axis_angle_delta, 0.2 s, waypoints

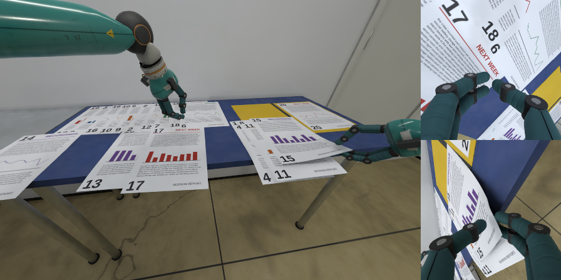R 527 -396 787, 57 47 -67, -50 -44 -74, 12, tips 0 -15 145, 12 14 146, -12 14 146. L 646 103 844, 36 -23 -91, 77 -47 43, 3, tips 0 10 145, 12 -10 147, -12 -10 147. Base. Head 0 35. Camera 196 0 1042, 82 0 -57, 0 -100 0

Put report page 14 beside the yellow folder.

right position: -0.1 -0.1 0.1; gripper: 1.3; thumb: 0.0 0.0 0.0; index: 0.0 0.1 0.1; middle: 0.0 0.1 0.0
left position: 0.0 0.0 0.0; gripper: 0.3; thumb: 0.0 0.0 0.0; index: 0.0 0.0 0.0; middle: 0.0 0.0 0.0
base: 0.0 0.0 0.0
